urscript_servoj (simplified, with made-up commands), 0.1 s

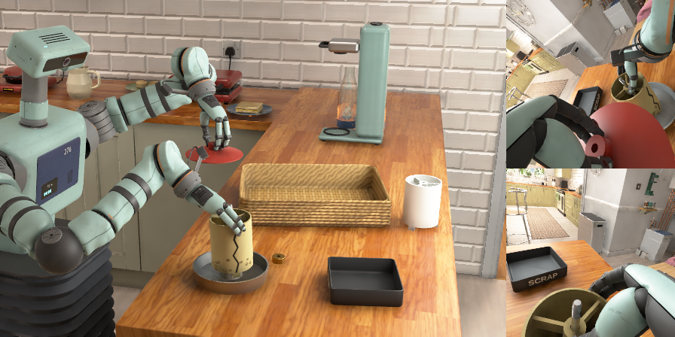R joints 73 43 -40 107 73 -117 151, 607 -105 138, 40 45 -80, 74 -67 0, 50, tips 13 6 104, 18 69 105, 3 69 105. L joints 108 55 -57 101 117 -102 79, 504 54 260, 0 0 -100, -90 44 0, 20, tips 12 -20 105, 21 -51 106, 5 -53 105. Torso joints 225. Base. Camera 1076 -1399 743, -29 90 -33, 95 31 1
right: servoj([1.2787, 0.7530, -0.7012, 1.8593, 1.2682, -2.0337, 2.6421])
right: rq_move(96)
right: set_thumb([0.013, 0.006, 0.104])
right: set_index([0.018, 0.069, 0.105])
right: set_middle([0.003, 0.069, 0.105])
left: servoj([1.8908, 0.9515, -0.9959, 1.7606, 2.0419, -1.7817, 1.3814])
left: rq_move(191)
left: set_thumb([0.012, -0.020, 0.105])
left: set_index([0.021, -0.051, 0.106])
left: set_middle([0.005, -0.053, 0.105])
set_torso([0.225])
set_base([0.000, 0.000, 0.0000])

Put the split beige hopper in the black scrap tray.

right: servoj([1.3298, 0.7600, -0.6812, 1.8453, 1.3376, -2.0812, 2.6520])
right: rq_move(143)
right: set_thumb([0.014, 0.027, 0.102])
right: set_index([0.017, 0.055, 0.103])
right: set_middle([0.004, 0.060, 0.103])
left: rq_move(237)
left: set_thumb([0.014, -0.035, 0.101])
left: set_index([0.019, -0.043, 0.103])
left: set_middle([0.005, -0.047, 0.103])
